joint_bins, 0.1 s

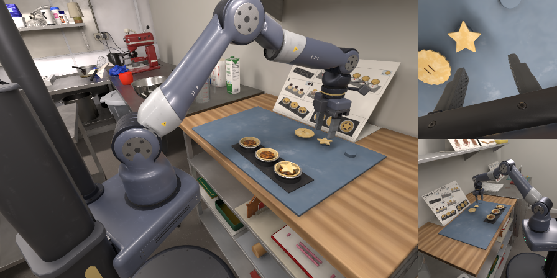R joints 38 54 53 0 73 7, 523 -366 89, -1 0 -100, -72 -70 0, 57. Torso joints 517. Base. Camera -183 -424 437, 68 54 -49, 58 -81 -9

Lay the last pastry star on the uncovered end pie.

127 135 115 127 136 129 131 128 128 128 128
